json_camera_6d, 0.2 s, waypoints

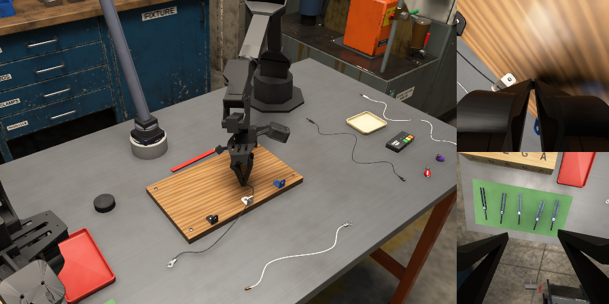R -263 191 498, -7 79 61, 65 -43 63, 66. L 39 71 960, 10 92 38, 10 -38 92, 4. Camera 683, 1 -79 -61
{"right": {"position": [-0.263, 0.191, 0.498], "rotation": [-0.756, -0.446, 0.480, 0.651, -0.429, 0.626], "gripper": 0.066}, "left": {"position": [0.039, 0.071, 0.960], "rotation": [-0.990, 0.058, 0.130, 0.098, -0.385, 0.918], "gripper": 0.004}}

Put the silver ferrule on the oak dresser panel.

{"right": {"position": [-0.263, 0.191, 0.498], "rotation": [-0.756, -0.445, 0.480, 0.651, -0.429, 0.627], "gripper": 0.066}, "left": {"position": [0.043, 0.059, 0.976], "rotation": [-0.983, 0.183, 0.010, -0.067, -0.415, 0.907], "gripper": 0.000}}
